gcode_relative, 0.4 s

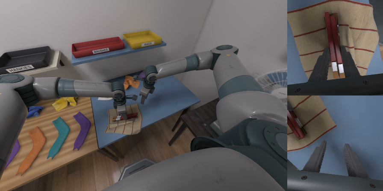R 536 -204 81, 13 11 -99, 68 -73 0, 45. L 488 -39 40, 0 0 -100, -98 17 0, 28. Base. Head -23 49. Camera 128 -32 650, 60 -25 -76, -38 -92 0

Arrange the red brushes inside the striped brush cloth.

T2 G91 G1 X0.1 Y-0.7 Z-1.8 A0.0 B0.0 C0.0 S23.4
